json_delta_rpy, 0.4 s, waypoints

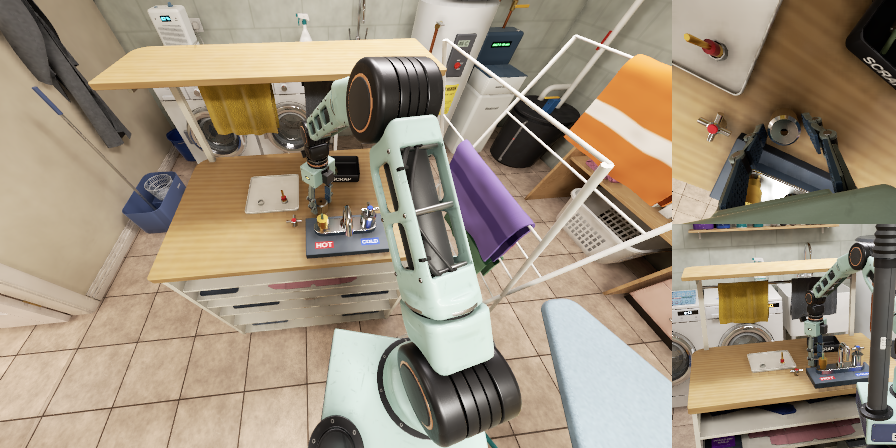R 533 281 39, 0 0 -100, 84 -54 0, 63. Camera -7 146 646, 60 9 -80, 15 -99 0

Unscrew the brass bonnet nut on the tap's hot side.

{"arm": {"position": {"x": 0.9, "y": 0.3, "z": 14.3}, "rotation": {"roll": 0.0, "pitch": 0.0, "yaw": -8.0}, "grip": 0.45}}
